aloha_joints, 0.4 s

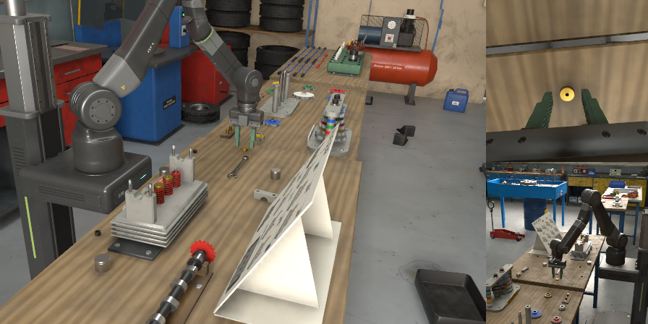R joints -52 46 90 0 44 142, 410 348 845, 0 0 -100, 100 1 0, 42. Torso joints 445. Base. Camera 797 -1052 1400, -25 88 -40, 96 29 5
[-0.916, 0.797, 1.573, -0.004, 0.774, 2.482, 0.38, 0.445, 0.000, 0.000, 0.000]

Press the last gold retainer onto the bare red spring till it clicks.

[-0.916, 0.818, 1.577, -0.004, 0.749, 2.482, 0.01, 0.445, 0.000, 0.000, 0.000]
